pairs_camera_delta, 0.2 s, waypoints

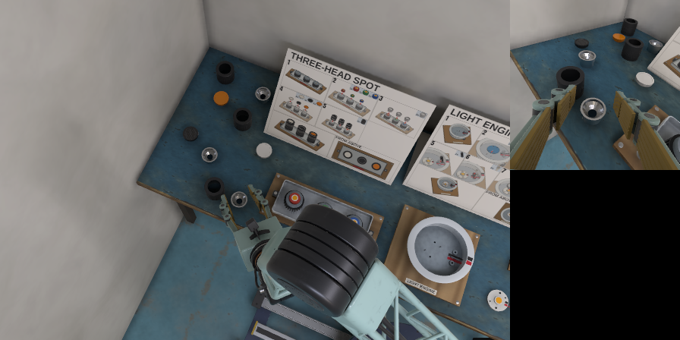R -44 82 1397, -31 -52 80, 93 -35 13, 70. Base. Camera 1412, 1 -32 -95

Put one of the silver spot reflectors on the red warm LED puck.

position x=+0 y=+2 z=+6 rotation rx=+0.0 ry=-0.1 rz=+0.0 | base forward=+0 left=+0 turn_left=+0.0
